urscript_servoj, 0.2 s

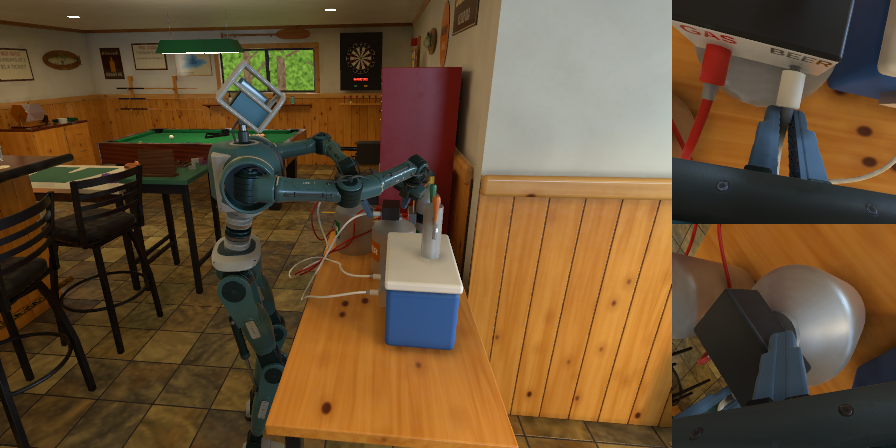R joints 84 8 -66 41 95 -86 -12, 619 -17 1101, -3 50 -86, 68 -62 -39, 0. L joints 96 23 -99 106 68 -73 72, 489 14 1063, 43 -12 -90, -28 -96 0, 10. Torso joints 486. Base. Camera 146 -1487 1605, 13 93 -36, 99 -14 -1
servoj([1.4619, 0.1396, -1.1603, 0.7160, 1.6666, -1.4930, -0.2099]) # right
rq_move(255) # right
servoj([1.6727, 0.3999, -1.7233, 1.8495, 1.1917, -1.2708, 1.2484]) # left
rq_move(232) # left
set_torso([0.486])
set_base([0.000, 0.000, 0.0000])

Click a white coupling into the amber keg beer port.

servoj([1.4620, 0.1382, -1.1601, 0.7113, 1.6670, -1.4933, -0.2130]) # right
servoj([1.6760, 0.3914, -1.7102, 1.8160, 1.2389, -1.2802, 1.2108]) # left
rq_move(255) # left
set_base([0.000, 0.000, 0.0002])
